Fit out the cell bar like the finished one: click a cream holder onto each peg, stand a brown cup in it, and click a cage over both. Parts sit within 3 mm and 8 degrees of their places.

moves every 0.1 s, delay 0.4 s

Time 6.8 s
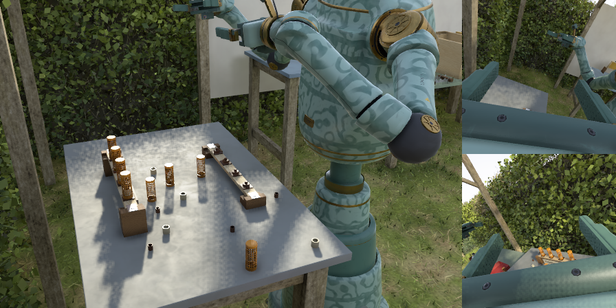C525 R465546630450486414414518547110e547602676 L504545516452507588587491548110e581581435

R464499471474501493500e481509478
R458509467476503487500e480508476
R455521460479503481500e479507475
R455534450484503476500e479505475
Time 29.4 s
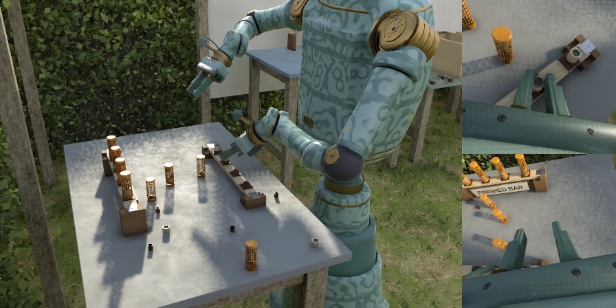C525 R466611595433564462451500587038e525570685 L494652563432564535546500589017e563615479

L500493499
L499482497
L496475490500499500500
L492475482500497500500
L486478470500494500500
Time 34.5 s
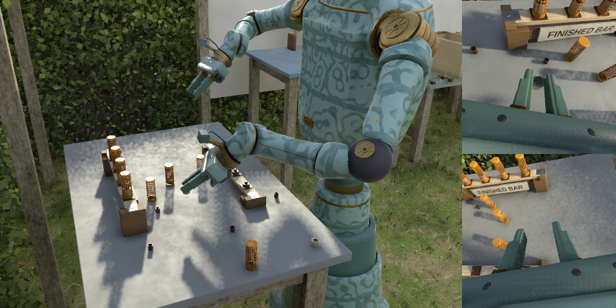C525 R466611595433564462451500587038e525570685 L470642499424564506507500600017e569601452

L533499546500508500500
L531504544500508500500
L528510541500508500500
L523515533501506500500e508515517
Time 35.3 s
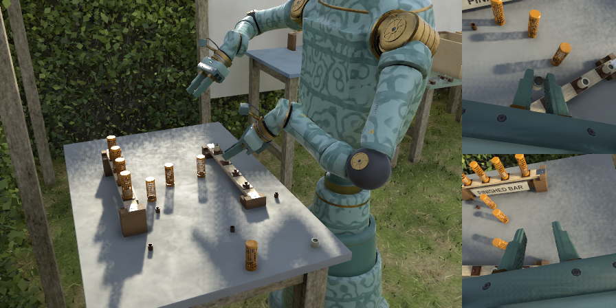C525 R466611595433564462451500587038e525570685 L497639537427564523531501595017e572611462

hold
hold
hold
L499502500
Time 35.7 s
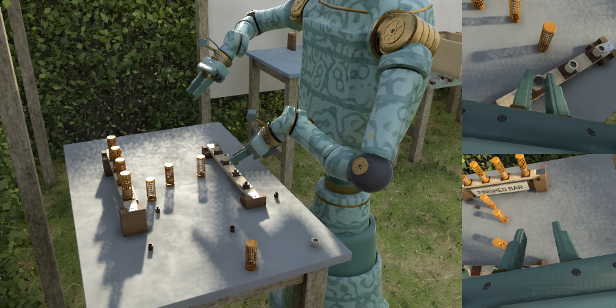C525 R466611595433564462451500587038e525570685 L501646543428564526534500594017e575614466

L499504500
L499506500
L500507500
L501509500
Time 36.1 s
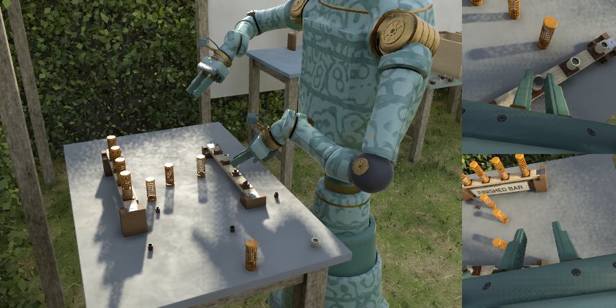C525 R466611595433564462451500587038e525570685 L501648543428564527535500594017e576614465

L501511500
L500514499
L500515499
L500516499
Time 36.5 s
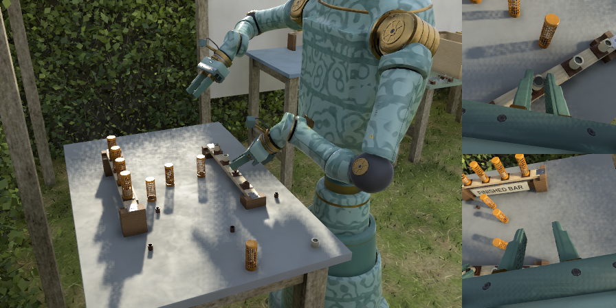C525 R466611595433564462451500587038e525570685 L501650543428564527535500594018e576615466

L500514499
hold
hold
hold
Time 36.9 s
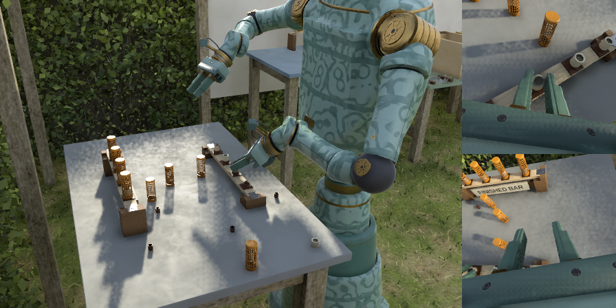C525 R467611595433564462451500587038e525570685 L501652544426562527535500594018e577615466

L500510499
L500506499
L500502499
L500499499
L500498499
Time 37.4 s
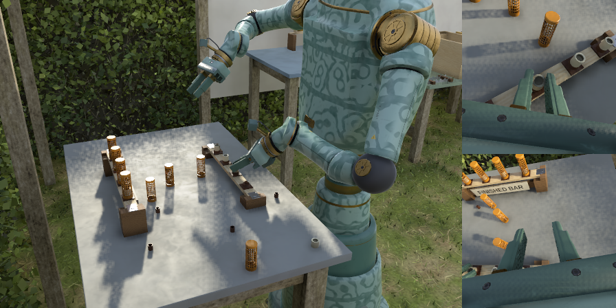C525 R467611596433564462451500587038e525570685 L501652544426562527535500594018e577615466

hold
hold
L501500500
hold
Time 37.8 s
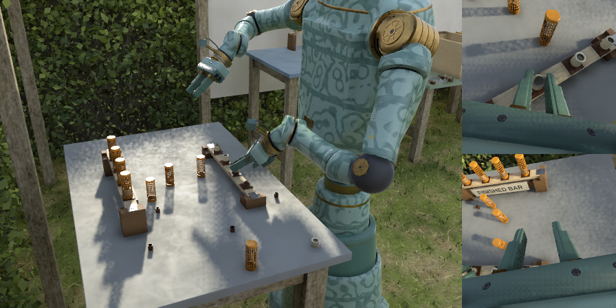C525 R466611596433564462451500587038e525570685 L501652544428564527535500594018e576615466

hold
hold
L501500500500500500520
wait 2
L500499500
L500495499
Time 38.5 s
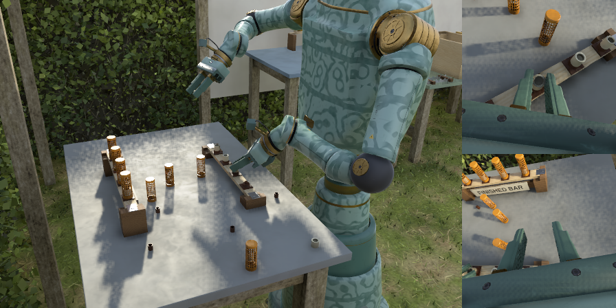C525 R466611595433564462451500587038e525570685 L501652544428564527535500594018e576615466

L500485497500499500500
L500477492500498499500
L501474481500495499500
L503477467500492499500
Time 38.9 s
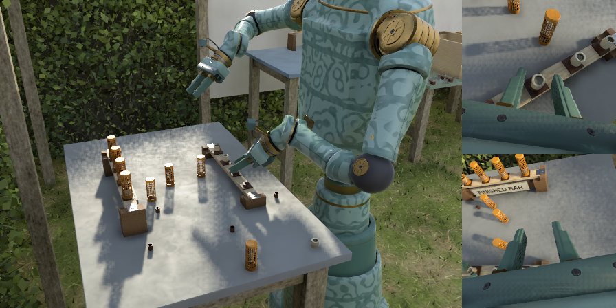C525 R466611595433564462451500587038e525570685 L501652544428564527535500594038e576615466

L505482455500488499500
L508487448500486498500
L512491444500484498500
L516494443500483498500
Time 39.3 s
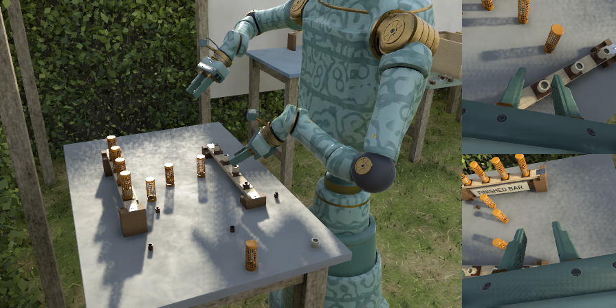C525 R466611596433564462451500587038e525570685 L501643538427565523530499595038e576613463

L521498444500483498500
L524501446500483498500
L528503448500482498500
L532505450500482498500
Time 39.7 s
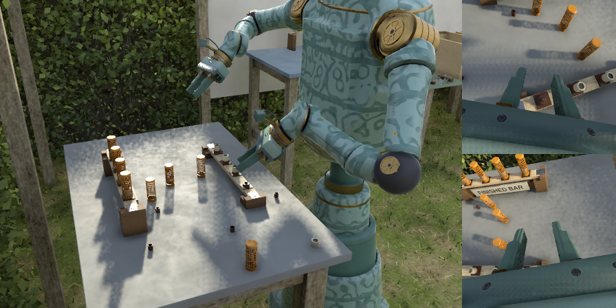C525 R466611595433564462451500587038e525570685 L505637516426566508510499600038e584608453

L536508452500483498500
L539510455500483498500
L541513459500483498500
L543516463500484498500
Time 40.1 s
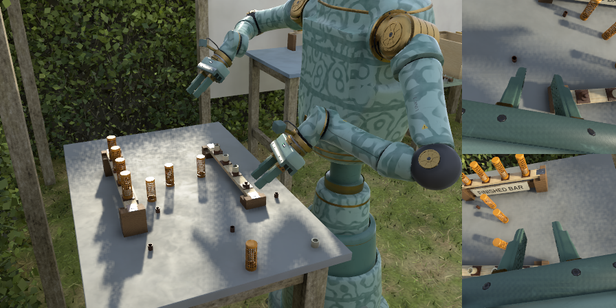C525 R466611595433564462451500587038e525570685 L516638493428569490485498599038e598600443

L543520467499485498500
L539523473499487498500
L529524481500491498500
L518522489500495499500
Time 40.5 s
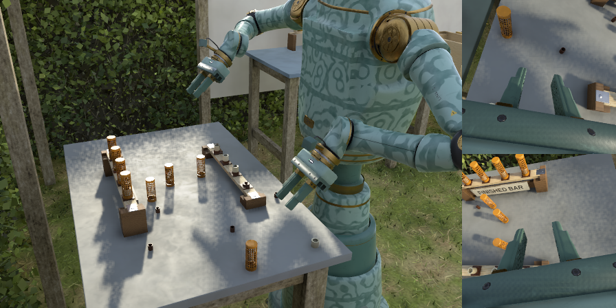C525 R466611595433564462451500587038e525570685 L532642475434571474462498592038e612587436

L509519495
L503514499500499500500
L501507500
hold
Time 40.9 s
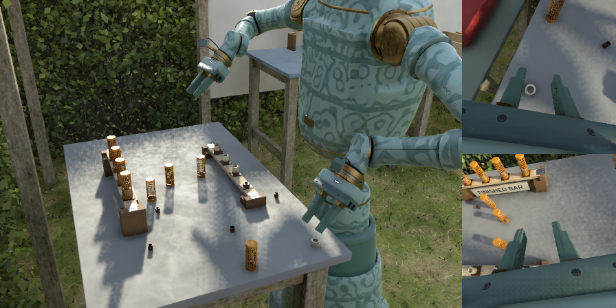C525 R466611595433564462451500587038e525570685 L546651464441572464448500585038e620580434

L500500500
hold
hold
L500507502
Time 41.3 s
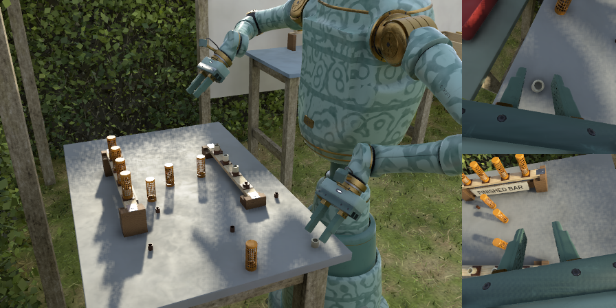C525 R466611595433564462451500587038e525570685 L547656464441572463447500585038e620582435

L499513504
L499513503
L500510501
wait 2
L500500500
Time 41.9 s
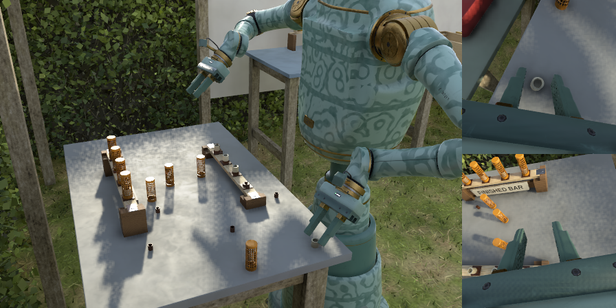C525 R466611595433564462451500587038e525570685 L547660465441572463447500585038e620584437

hold
L500500500500500500463
hold
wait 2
L500498500
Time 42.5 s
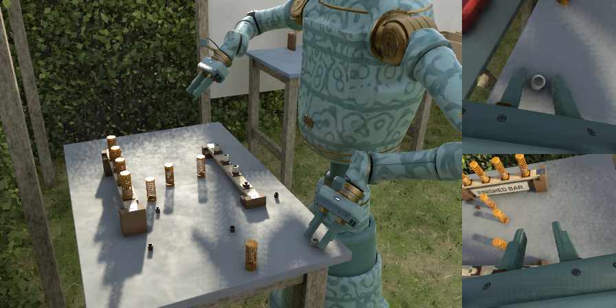C525 R466611595433564462451500587038e525570685 L547662465441572463447500585038e620586437

L499488501
L496478502500501500500
L487472505500504500500
L477470510500507500500
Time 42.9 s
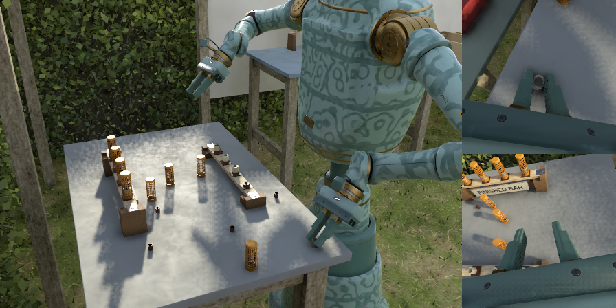C525 R466611595433564462451500587038e525570685 L547662465441572463447500585017e620586437

L466471516500510500500
L460474522500513500500
L458477529500515500500
L459480533500516501500
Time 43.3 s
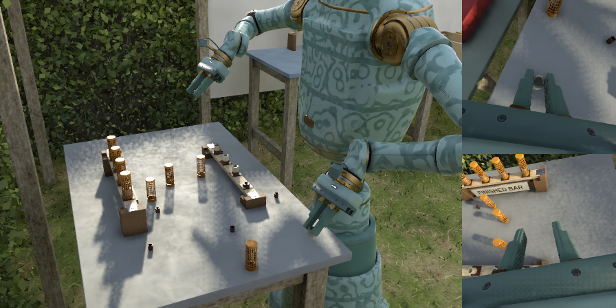C525 R466611595433564462451500587038e525570685 L543653466440572465450500587017e620583436

L462484538500517501500
L466487541500517500500
L471490546500517500500
L476493550501518501500
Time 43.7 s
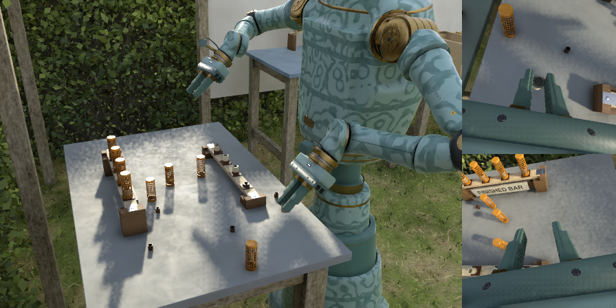C525 R466611595433564462451500587038e525570685 L527642477435572477467500594017e612588436

L482498552501518501500
L487502553500517500500
L492507551500515500500
L496512546500513500500
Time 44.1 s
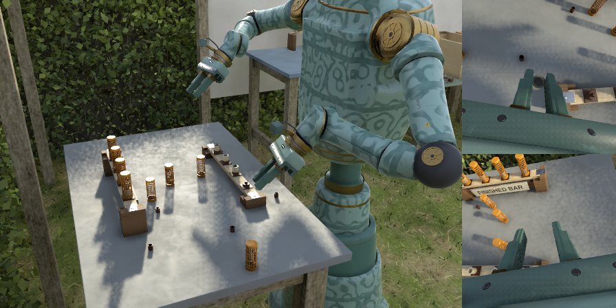C525 R466611595433564463451500587038e525570685 L513637495431572494491501600017e599598442

L499516533501509500500
L500518520501505500500
L501517509
L501515503500501500500
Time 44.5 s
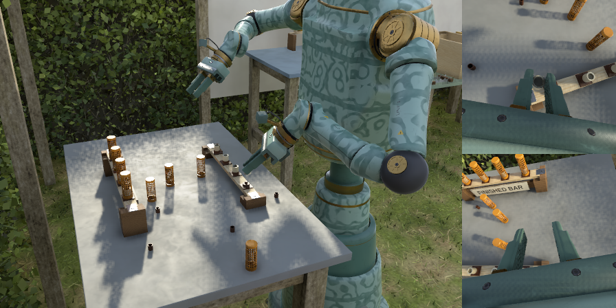C525 R466611595433564462451500587038e525570685 L508639517431572510515501599017e587606451

L501509500
hold
hold
hold
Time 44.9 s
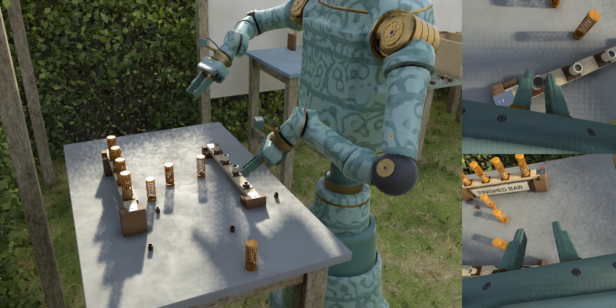C525 R466611595433564462451500587038e525570685 L508647525432572515522500598017e584610456

L500502500
L500505500
L500507500
L500507500
L500508500
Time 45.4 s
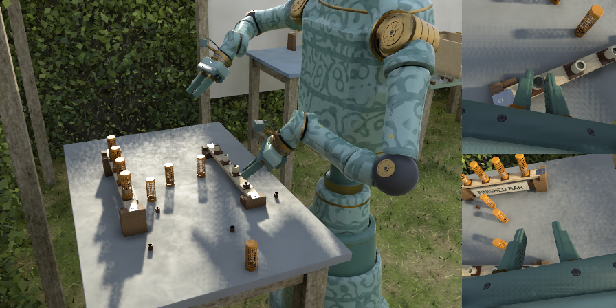C525 R466611595433564462451500587038e525570685 L508648525432572515522500598017e585611456

L501510500
L501513500
L500514499
L500515499
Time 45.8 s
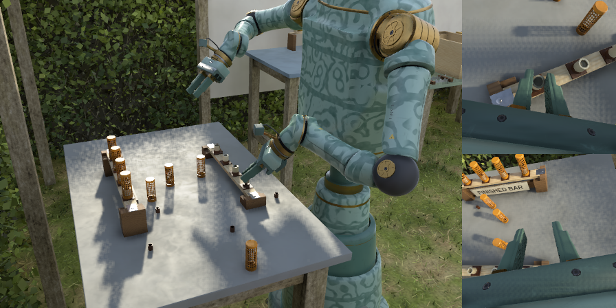C525 R466611595433564462451500587038e525570685 L508651525432572515522500598017e585611456

hold
L500514499
hold
hold
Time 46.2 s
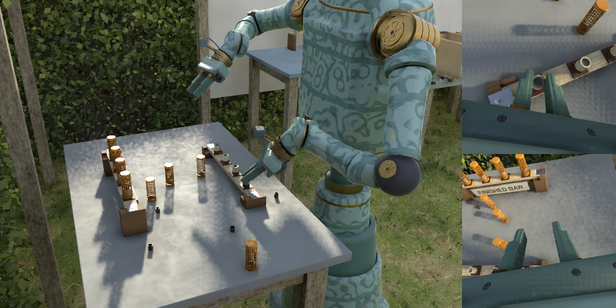C525 R467611596433564462451500587038e525570685 L508652525431570515522500598018e586611456

hold
L501509499
L501506499
L501502500
L501499500
L501498500
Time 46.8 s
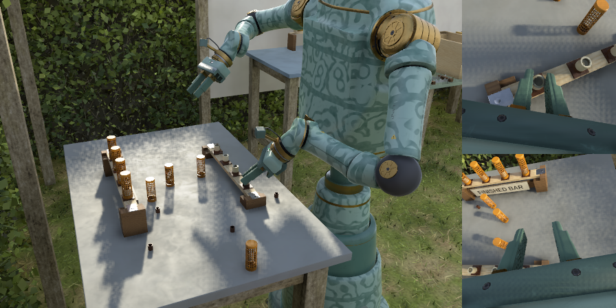C525 R467611596433564462451500587038e525570685 L508652525430570515522500598018e586611456

hold
hold
L501499500
hold
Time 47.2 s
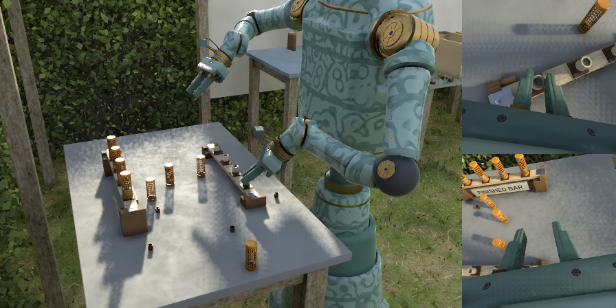C525 R466611596433564462451500587038e525570685 L508653525432572515522500598018e586611456

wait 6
L500500500500500500515
hold
hold
hold
L501497500
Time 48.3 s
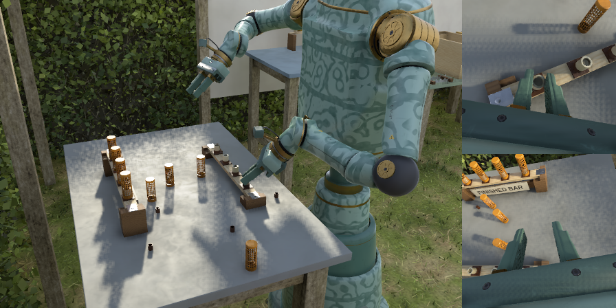C525 R466611595433564462451500587038e525570685 L508653525432572515522500598017e585611456

L501487499
L499478495500499500500
L497478485500496500500
L494482474500493501500
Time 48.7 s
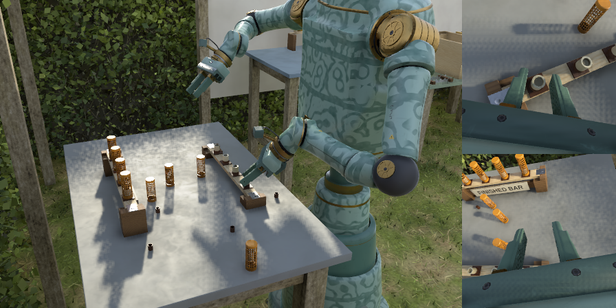C525 R466611595433564462451500587038e525570685 L508653525432572515522500598032e585611456

L491488460500490502500
L489494450500488502500
L488502445500486502500
L487508445500486502500
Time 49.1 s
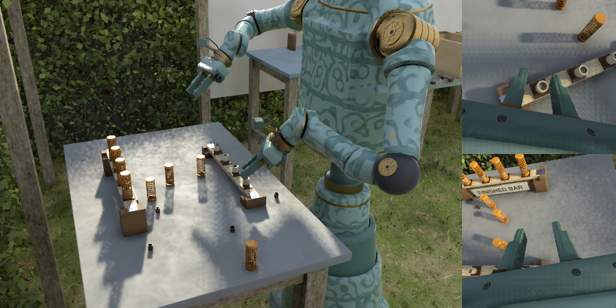C525 R466611596433564462451500587038e525570685 L507645521432572513518500598032e585609454

L488514447500486502500
L490518453500488502500
L493521465500491501500
L496522478500494500500
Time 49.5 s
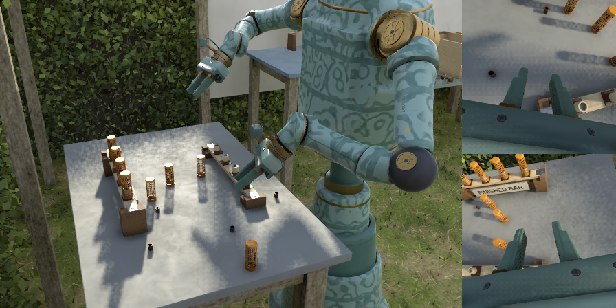C525 R466611595433564462451500587038e525570685 L502643499428570500500500600032e589603447

L498519490499497500500
L500515497
L501508500
hold
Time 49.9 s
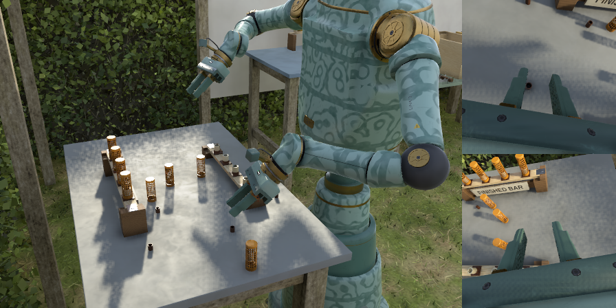C525 R466611595433564462451500587038e525570685 L498651482428569489485500599032e593600444

hold
L500501501
L500506501
L501511501
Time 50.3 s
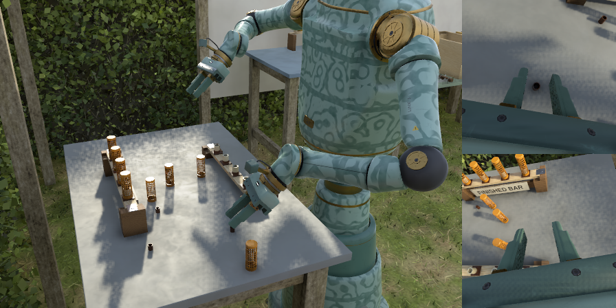C525 R466611595433564462451500587038e525570685 L498657480428568487483501599032e593602445

L501511500
L501508500
L500504500
hold
hold
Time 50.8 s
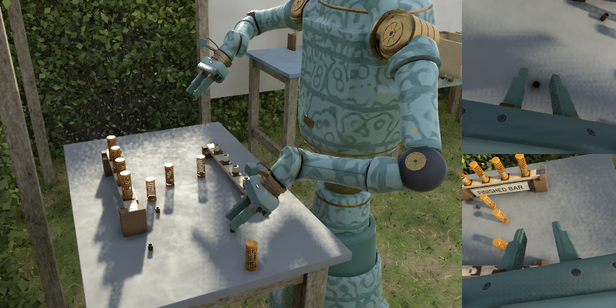C525 R466611595433564462451500587038e525570685 L498659481428568488483500599032e593603446

hold
L500499500500500500477
hold
hold
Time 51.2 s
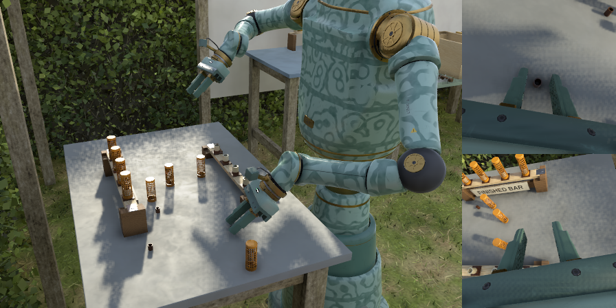C525 R466611595433564462451500587038e525570685 L498661481428568488483500599032e593603447

L501500500500500501497
L501494501
L501483502
L502473510500502499500
L505468522500506499500
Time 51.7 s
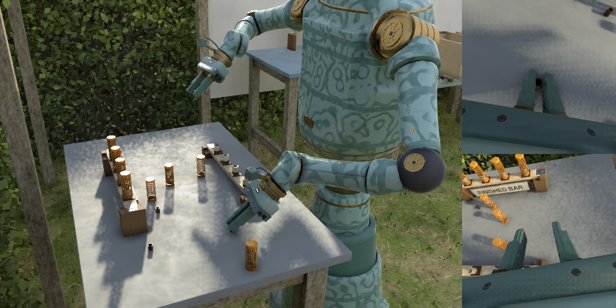C525 R466611595433564462451500587038e525570685 L498661481428569488483500599011e593603446

L508468535500509499500
L510470545500512500500
L511475551500513500500
L512480554500514499500
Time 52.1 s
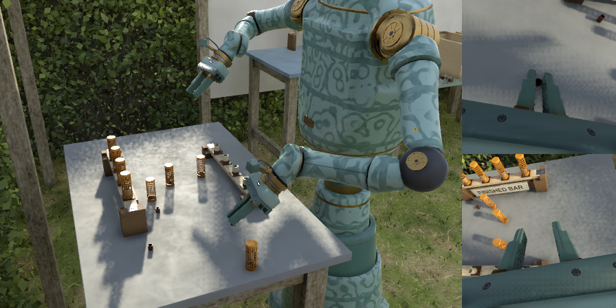C525 R466611595433564462451500587038e525570685 L498655482428568488484500599011e593602445

L512486554500514499500
L511493552500513499500
L509502542500511499500
L506508527501507500500
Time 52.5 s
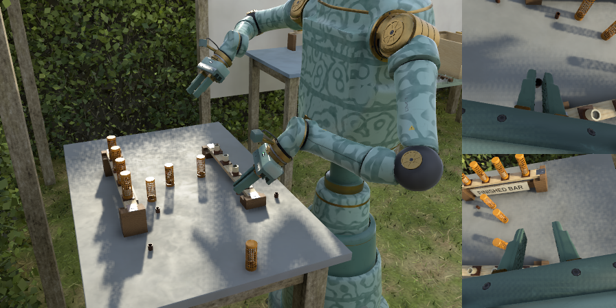C525 R466611595433564462451500587038e525570685 L502643500427569500500500600011e590602446

L504512514501504500500
L502515505
L501512501
hold
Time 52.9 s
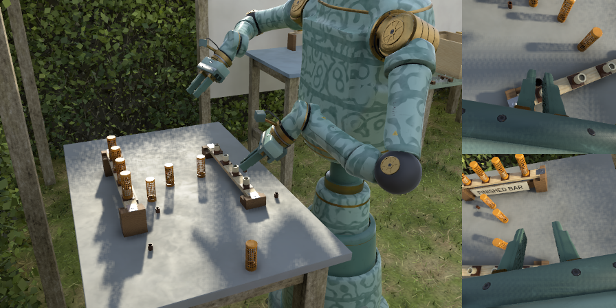C525 R466611596433564462451500587038e525570685 L507640521430570513518501598011e584608453

L500501500
hold
hold
L500503499
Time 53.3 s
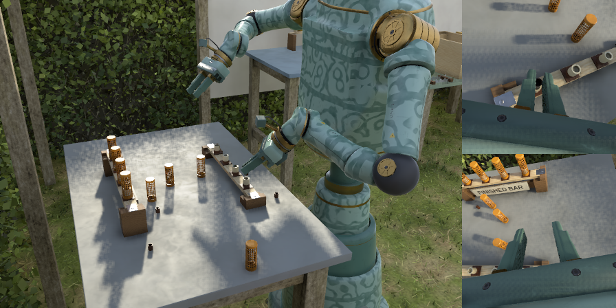C525 R466611595433564462451500587038e525570685 L508645525430570516522500598011e585610455

L500506499
L501506500
L501504500
L501503501
L500502501
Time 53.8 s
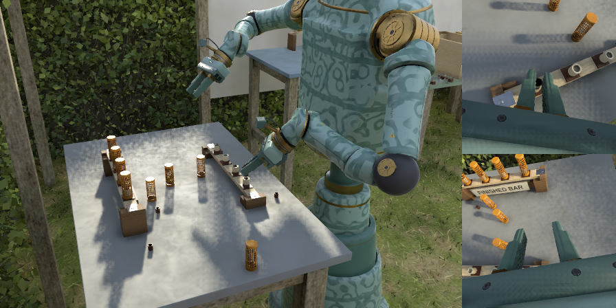C525 R466611595433564462451500587038e525570685 L508646525430570516522500598011e585610455

L499503500
L499503499
L500503499
L501503499
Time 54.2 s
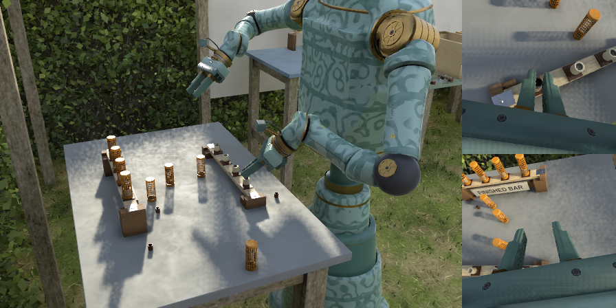C525 R466611596433564462451500587038e525570685 L508648525430570516522500598011e585610455

hold
L500502500
hold
hold
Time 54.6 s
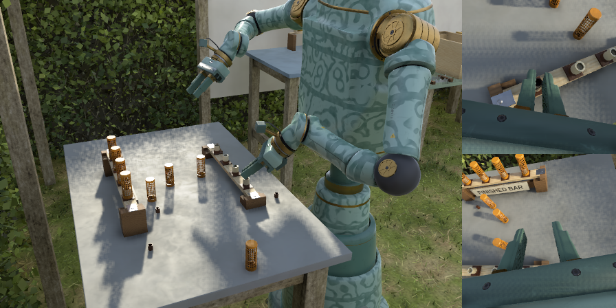C525 R466611596433564462451500587038e525570685 L508648525430570516522500598011e585610455

L500500500500500500500
hold
hold
hold
L500500500500500500521
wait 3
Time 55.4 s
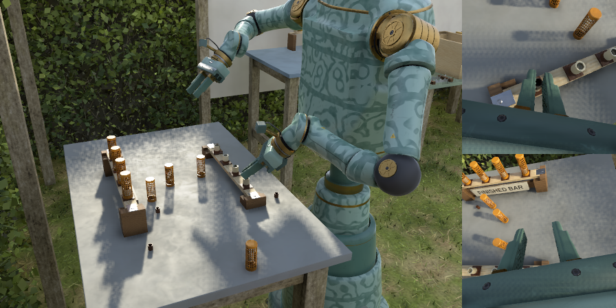C525 R466611595433564462451500587038e525570685 L508648525430569516522500598011e586610455

L501496500
L501490500
L503486499499501499500
L506488499499502499500
L514493498500505499500
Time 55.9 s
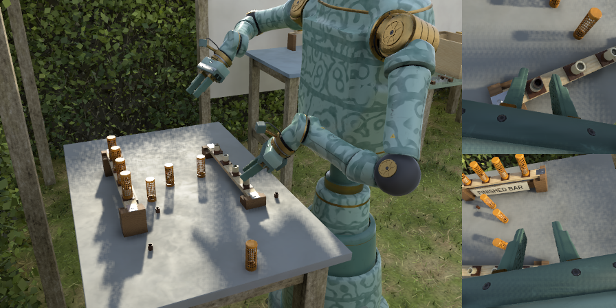C525 R466611595433564462451500587038e525570685 L508649525430569516522500598032e585610455

L526500497500509499500
L535507497500512499500
L539516496500513499500
L535521497500512499500
